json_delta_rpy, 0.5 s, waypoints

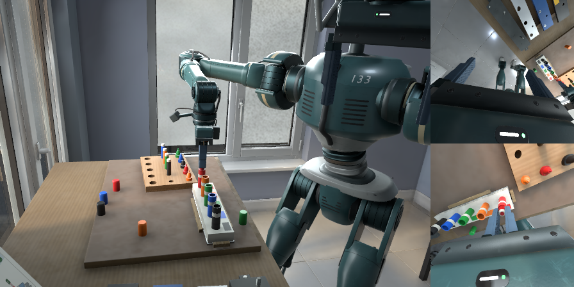R 324 -274 129, 1 0 -100, -66 -75 0, 13. L 508 226 423, 0 0 -100, 0 -100 0, 110. Base. Camera 950 371 509, -68 -65 -34, -70 71 4

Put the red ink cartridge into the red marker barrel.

{"right": {"position": {"x": 0.0, "y": 0.1, "z": -9.2}, "rotation": {"roll": 0.0, "pitch": -0.1, "yaw": 0.0}, "grip": 0.08}}
